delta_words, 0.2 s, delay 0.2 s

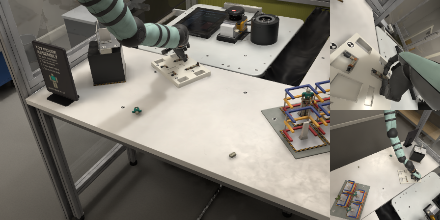R 10 826 1504, 29 94 18, -30 -9 95, 2, tips 15 32 107, 22 56 109, 5 43 64, -12 42 57, -28 40 52. Base. Camera 847, -5 59 81, 100 8 0

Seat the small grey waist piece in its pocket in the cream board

R up 21 tipaway 0 open 7t500497501i501508501m500500507r500498507l500499505 B500500500
